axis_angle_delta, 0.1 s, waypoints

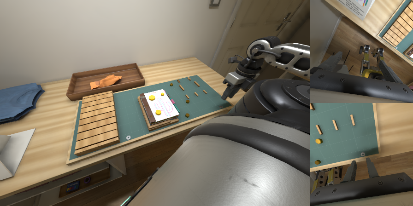R 136 -535 96, 0 1 -100, -37 -93 -1, 30. L 298 248 364, 0 0 -100, 0 -100 0, 110. Base. Head -41 48. Camera 99 -52 428, 51 -45 -74, -66 -75 0

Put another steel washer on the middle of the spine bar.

right position: -0.4 -0.4 -4.6; rotation: -0.18 0.96 0.22 0.5; gripper: 2.9
left position: 0.0 0.0 0.0
base: 0.0 0.0 0.0
head: 0.3 -0.2
